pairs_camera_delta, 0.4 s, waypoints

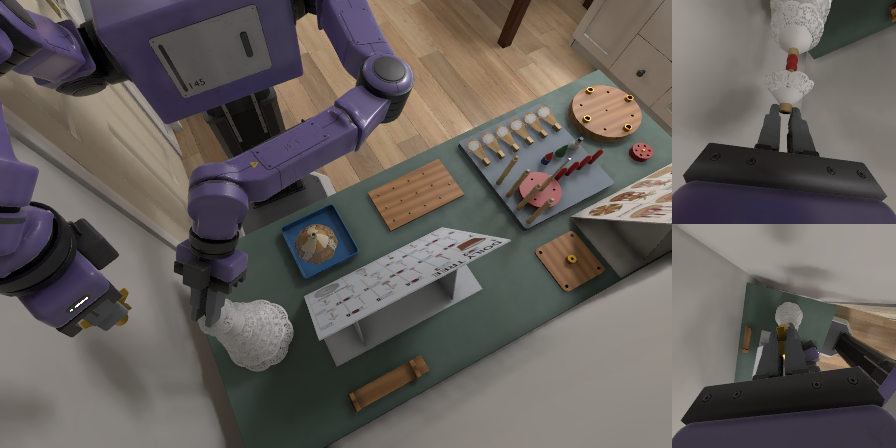R -245 90 395, -7 52 85, -77 -57 28, 10. L -210 145 604, -23 88 41, 92 33 -19, 15. Camera 973, -6 -39 -92

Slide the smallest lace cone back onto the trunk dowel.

R: position x=+0 y=+0 z=+0 grip=-10 | L: position x=+2 y=+11 z=+27 rotation rx=-0.1 ry=-0.1 rz=+0.0 grip=-15
